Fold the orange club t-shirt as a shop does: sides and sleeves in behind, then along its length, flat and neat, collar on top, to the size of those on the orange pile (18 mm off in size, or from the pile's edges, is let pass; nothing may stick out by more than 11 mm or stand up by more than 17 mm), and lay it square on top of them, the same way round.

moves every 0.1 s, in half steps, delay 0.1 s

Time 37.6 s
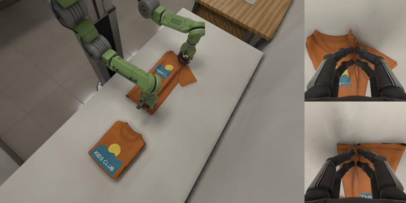C568 R507694324500600500420500560000t518494647i518511647m482509647r482492647e446636370 L567694404500600500580500440001t518506647i518489646m482491647r482508647e505637449

R478468514 L481468514
R479468516 L479468516
R481468514 L479468516
R481470514 L480470517
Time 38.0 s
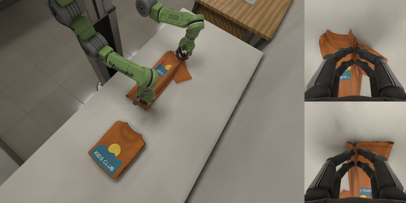C568 R503687327500600500420500560000t518494647i518511647m482509647r482492647e442635373 L563687407500600500580500440001t518506647i518489646m482491647r482508647e501636452

R479470516 L480470517
R478470517 L479470516
R476470515 L478470517
R476470515 L476472518
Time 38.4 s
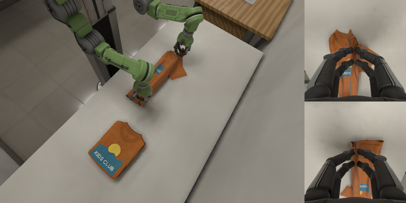C568 R499681330500600500420500560000t518494647i518511647m482509647r482492647e438634375 L559681410500600500580500440001t518506647i518489646m482491647r482508647e498635455

R476472518 L478472517
R476472518 L478472517
R476472518 L477472520503500500500
R476474518 L476474521
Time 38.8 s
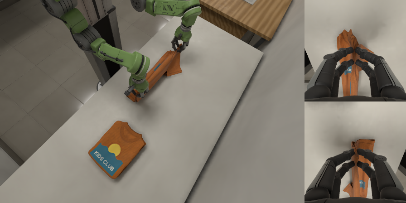C568 R494674333500600500420500560000t518494647i518511647m482509647r482492647e434632378 L554675414500600500580500440001t518506647i518489646m482491647r482508647e494633457

R474474519 L474474519
R474474519 L474472519
R472474519e489494508 L473474520e476474518
R472474519e492504506 L473474520e474470519
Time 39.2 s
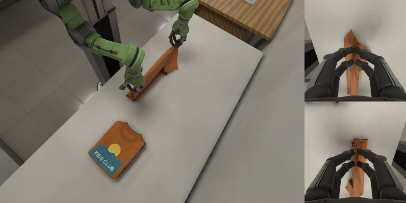C568 R489669337500600500420500560000t518494647i518511647m482509647r482492647e430630382 L549669418500600501580500440001t518506647i518489646m482491647r482508647e489629461

R473474520e494508505 L473474520e474470519
R471476522 L473476520
R471478522 L473478520
R473480520 L471478522
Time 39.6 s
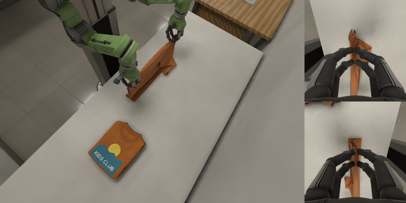C568 R483664341500600500420500560000t518494647i518511647m482509647r482492647e426629385 L543664422500600501580500440001t518506647i518489646m482491647r482508647e484624465

R474480519 L474478519
R478482517 L478482517
R481486514 L481486514
R484488512 L484488512
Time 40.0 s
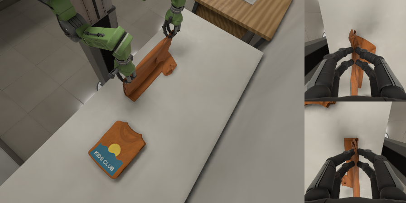C568 R478660345500600500420500560000t518494647i518511647m482509647r482492647e421626389 L539660426500600501580500440001t518506647i518489646m482491647r482508647e479621468

R487492510 L487492510
R490494507 L490494507
R494496505 L495496504
hold
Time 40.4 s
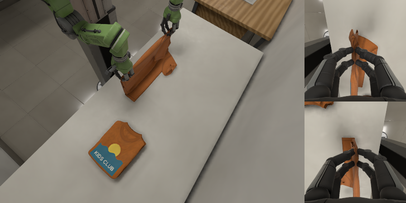C568 R476659347500600500420500560000t518494647i518511647m482509647r482492647e419624390 L537658427500600501580500440001t518506647i518489646m482491647r482508647e477620469

hold
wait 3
R499500498
R499500498498500501500
R500500500
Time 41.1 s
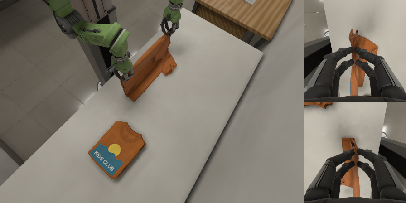C568 R476659346500600500420500560000t518494647i518511647m482509647r482492647e419624390 L537658427500600501580501440001t518506647i518489646m482491647r482508647e477620469

hold
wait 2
L500500500
R503496498499500498500 L503496498
R506490495 L506492495499500498500
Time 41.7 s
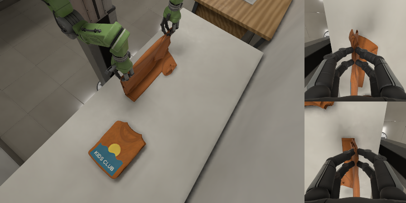C568 R476658346500600499420500560000t518494647i518511647m482509647r482492647e419624390 L537658427500600501580501440001t518506647i518489646m482491647r482508647e478620469

R510486493498500497500 L511486494496500495500
R513482490496500495500e505488496 L514480492496500495500e502504499
R518474487495500494500 L516474488495500494500
R519470486494500492500 L521470484495500494500
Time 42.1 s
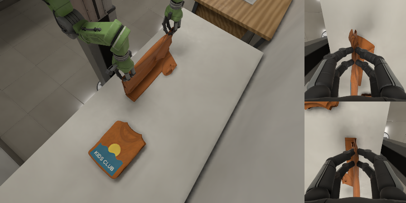C568 R479654344503600497420504560000t518494647i518511647m482509647r482492647e421622389 L540654425503600498580496440001t518506647i518489646m482491647r482508647e479620468

R522468483494500492500 L522468483494500492500
R523464480496500491500 L524466482493500490500
R523464480494500489500 L524464482493500490500
R524464482493500490500 L524464482494500492500i500538476
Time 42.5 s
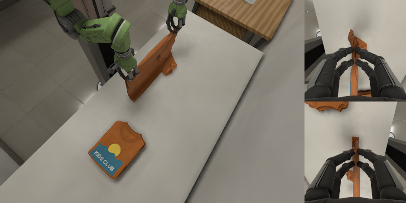C568 R484647340509599493421512560000t518494647i518511647m482509647r482492647e424621386 L545647421510599493579488440001t518506647i518489646m482491647r482508647e483619465

R524464482493500490500m500462474 L525464484494500492500
R524464482493500490500 L525464484493500490500
R524464482493500490500 L524464482493500490500
R524464482494500492500 L524464482493500490500
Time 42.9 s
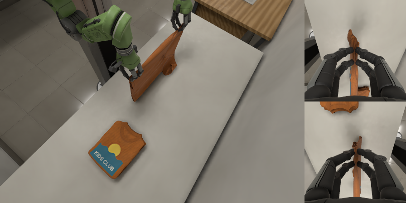C568 R490640336516598488422520559000t518494647i518511647m482509647r482492647e428620383 L551640417516598489578481441001t518506647i518489646m482491647r482508647e487618462

R523464480494500492500 L524464482493500490500
R523464480493500490500 L524466482493500490500
R524464482493500490500 L524464482493500490500
R524464482493500490500 L525464484493500490500
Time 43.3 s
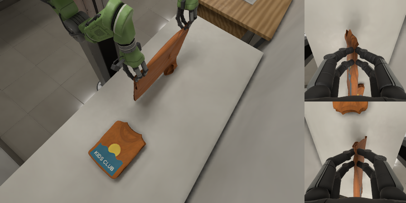C568 R496632332522596484423527558000t518494647i518511647m482509647r482492647e433618380 L556632413522596484577473442001t518506647i518489646m482491647r482508647e491617459

R524464482493500490500 L525464484494500492500
R524464482493500490500 L524464482494500492500
R524464482493500490500 L524464482493500490500
R524464482493500490500 L522464483493500490500
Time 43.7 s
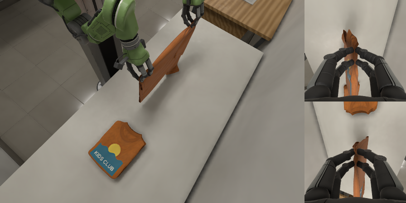C568 R501625327528594479425535556000t518494647i518511647m482508647r482492647e438617376 L562625408528594480575466443001t518506647i518490646m482491646r482508647e496615456

R521466484494500492500 L521466484491498492500m500537475
R519468486494500492500 L521468484491500492500
R516472488494500492500 L519472488494500492500
R513478490495500494500 L514476492495500494500
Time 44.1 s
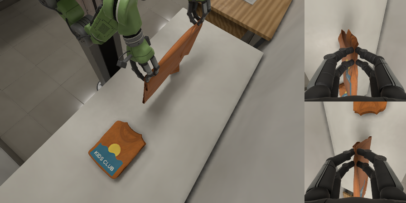C568 R506618324533591475427542555000t518494647i518510647m482508647r482492647e442616373 L567619405533591475573459446001t518506647i518490646m482491646r482508647e501615452

R510482493496500495500 L508482494
R506488495 L506488495498500497500
R502492499
L498496501
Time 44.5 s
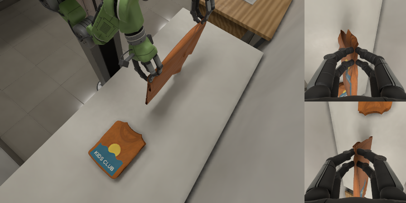C568 R508616322535590474428544554000t518494647i518510647m482508647r482492647e444615371 L569616403535590474572456446001t518506647i518490646m482491646r482508647e503614451

hold
hold
hold
hold
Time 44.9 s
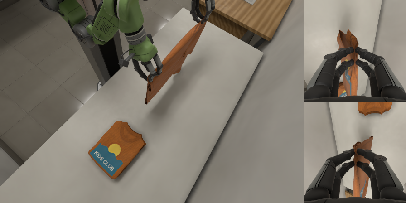C568 R508616323535590474428544554000t518494647i518510647m482508647r482492647e444615371 L569616403535590474572456446001t518506647i518490646m482491646r482508647e503614451

hold
hold
hold
hold
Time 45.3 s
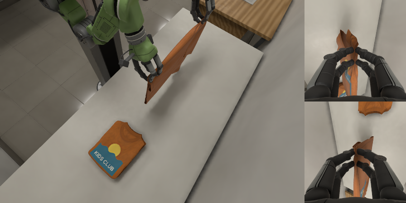C568 R508616322535590474428544554000t518494647i518510647m482508647r482492647e444615371 L569616403535590474572456446001t518506647i518490646m482491646r482508647e503614451

hold
hold
hold
hold
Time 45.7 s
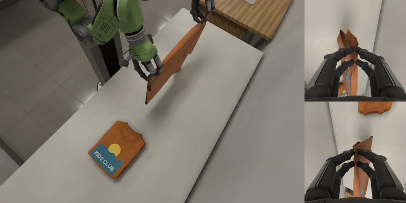C568 R508616322535590474428544554000t518494647i518510647m482508647r482492647e444615371 L569616403535590474572456446001t518506647i518490646m482491646r482508647e503614451

hold
hold
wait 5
R495502504 L494502505
R490506507 L490506507
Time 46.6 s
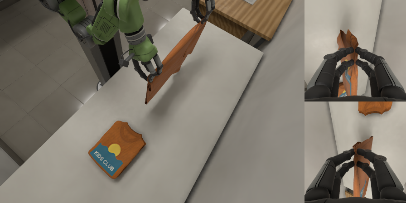C568 R508616323535590474428544554000t518494647i518510647m482508647r482492647e444615371 L569616403535590474572456446001t518506647i518490646m482491646r482508647e502614452

R487510510501500502500 L487510510501500502500
R483512510502500503500e482496513 L486512511502500503500e482494513
R480516513502500503500e476496518 L482516513502500503500e475492516
R479520516502500503500 L478520517502500503500e473498518
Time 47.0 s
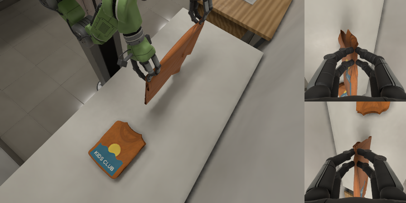C568 R505618324534591475427542554000t518494647i518510647m482508647r482492647e440615374 L566618405533591475573458446001t518506647i518490646m482491646r482508647e498614454

R476526518504500505500 L474526519504500505500e473506518
R473528520504500505500 L473528520504500505500e473508518
R472530519504500505500 L473528520504500505500e473510518
R472528519504500505500 L471528522504500505500e472508519
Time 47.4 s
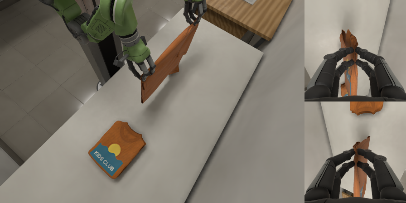C568 R500624328531592477426539555000t518494647i518511647m482508647r482492647e435618378 L561624409530592477574462445001t518506647i518490646m482491646r482508647e493616458

R473528520504500505500 L471528522504500505500
R471528522504500505500 L473528520505500504500
R471530522505500506500 L473528520505500504500
R473530520505500506500 L473530520505500506500
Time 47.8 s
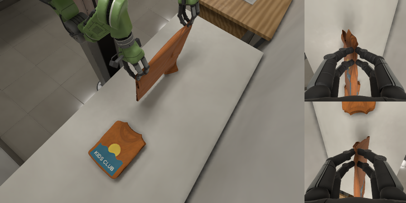C568 R495630332528594480425534556000t518494647i518511647m482508647r482492647e429620382 L555630413528594480575466444001t518506647i518490646m482491646r482508647e487617462

R474530519504500505500 L473530520505500506500
R474530519504498505500 L474530519504500505500
R472530519505500506500 L473530520504500505500
R472530519505500506500 L474528522504500505500
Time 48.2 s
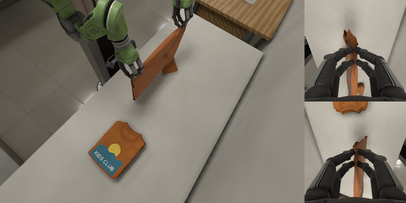C568 R489637337524595483423530557000t518494647i518511647m482508647r482492647e424622387 L550637418524595482576470443001t518506647i518490646m482491646r482508647e481619466

R474528519504500505500 L473528520505500506500
R474530519504500505500 L474530519505500506500
R474530519502500506500 L474530519504500505500
R474530519504500505500 L474530519504500505500
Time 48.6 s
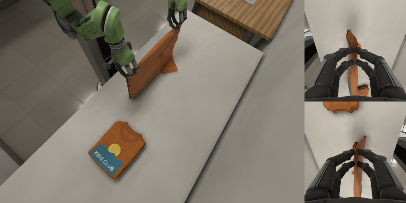C568 R483643341520597485422525558000t518494647i518511647m482509647r482492647e419624391 L544643422520597485577475442001t518506647i518489646m482491646r482508647e476620470

R474530519505500506500 L474530519504500505500
R473530518505500506500 L474530519505500506500
R474528519504500505500 L474530519505500506500
R476530518504500505500 L476530518504500505500
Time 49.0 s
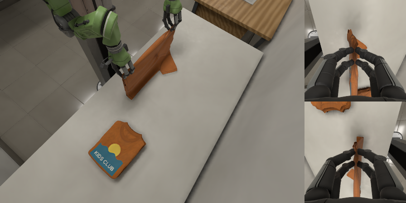C568 R478650345517598488421520559000t518494647i518511647m482509647r482492647e414625395 L538650426516598488578480441001t518506647i518489646m482491646r482508647e471621474

R478528517504500505500 L478526517504500505500
R479524516504500505500 L479524516504500505500
R482520513 L482520513
R487516510502500503500 L487516510502500503500e492510506
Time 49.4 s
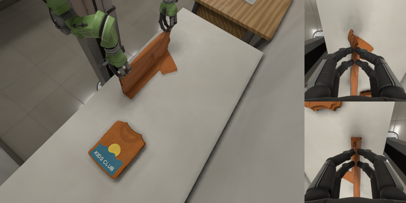C568 R473656349513599491421516559000t518494647i518511647m482509647r482492647e409625398 L534655430513599490579484441001t518506647i518489646m482491647r482508647e466621477

R490512507502500503500e490492507 L492512509e497512502
R492510503e494488505 L494510505e498512501
Re495496504 L497506502501500502500e498504501
R498502501e498500501 Le502502499
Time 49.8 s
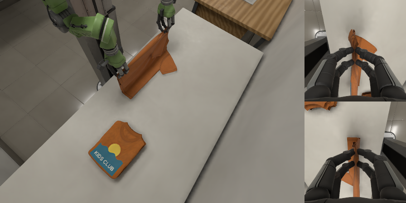C568 R471658350512599492421514559000t518494647i518511647m482509647r482492647e408624400 L532658431512599491579485441001t518506647i518489646m482491647r482508647e465624477

hold
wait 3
R502500499
L502500499
hold
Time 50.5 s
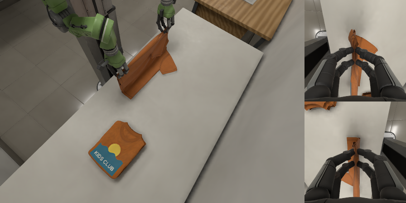C568 R471658350512599492421515559000t518494647i518511647m482509647r482492647e408624400 L532658431511599492579486440001t518506647i518489646m482491647r482508647e466624477

hold
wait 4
R503502498501500502500 L502502499
R505504496 L505504496501500502500
R508506494502500503500 L508506494502500503500
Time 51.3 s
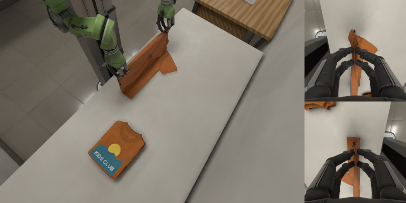C568 R472659350511599492421514559000t518494647i518511647m482509647r482492647e409625399 L532659431511599492579486440001t518506647i518489646m482491647r482508647e466624476

R508510491502500503500 L510508493502500503500
R510512490504500505500 L513512490504500505500
R513512490504500505500 L516512488504500505500
R516514488505500506500 L516516488505500506500
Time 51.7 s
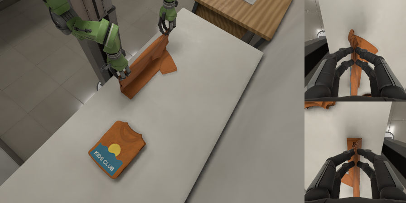C568 R474661348508600494420510559000t518494647i518511647m482509647r482492647e412625396 L535661429508600494580491440001t518506647i518489646m482491647r482508647e471625474

R516518488505502506500 L518518487505500506500
R516518485503502508500 L519518486505500506500
R518520487505500506500 L521518484505500506500
R519520486505500506500 L519520486506500508500
